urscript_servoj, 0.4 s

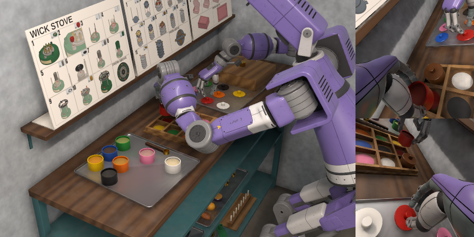R joints 93 61 -66 105 79 -55 -5, 540 -201 45, 0 0 -100, 71 71 0, 19, tips 15 29 125, 23 64 125, 6 64 125, -10 40 66. L joints 86 21 -38 88 54 -83 -6, 606 49 87, -1 0 -100, -68 73 1, 48, tips 15 -15 124, 24 -78 126, 7 -78 125, -10 -42 56. Torso joints 350. Base. Camera -150 1377 924, 40 -76 -51, -88 -47 1
servoj([1.6194, 1.0615, -1.1476, 1.8276, 1.3853, -0.9563, -0.0892]) # right
rq_move(204) # right
set_thumb([0.015, 0.029, 0.125]) # right
set_index([0.023, 0.064, 0.125]) # right
set_middle([0.006, 0.064, 0.125]) # right
set_ring([-0.010, 0.040, 0.066]) # right
servoj([1.5044, 0.3668, -0.6658, 1.5414, 0.9417, -1.4489, -0.0971]) # left
rq_move(128) # left
set_thumb([0.015, -0.015, 0.124]) # left
set_index([0.024, -0.078, 0.126]) # left
set_middle([0.007, -0.078, 0.125]) # left
set_ring([-0.010, -0.042, 0.056]) # left
set_torso([0.350])
set_base([0.000, 0.000, 0.0000])

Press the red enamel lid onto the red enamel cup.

servoj([1.6188, 1.0620, -1.1472, 1.8274, 1.3868, -0.9552, -0.0905]) # right
set_thumb([0.015, 0.029, 0.124]) # right
set_index([0.023, 0.063, 0.125]) # right
set_ring([-0.010, 0.040, 0.065]) # right
servoj([1.4907, 0.3379, -0.6850, 1.5100, 0.9117, -1.4082, -0.1015]) # left
rq_move(167) # left
set_thumb([0.016, -0.033, 0.121]) # left
set_index([0.023, -0.069, 0.124]) # left
set_middle([0.007, -0.069, 0.123]) # left
set_ring([-0.010, -0.041, 0.056]) # left
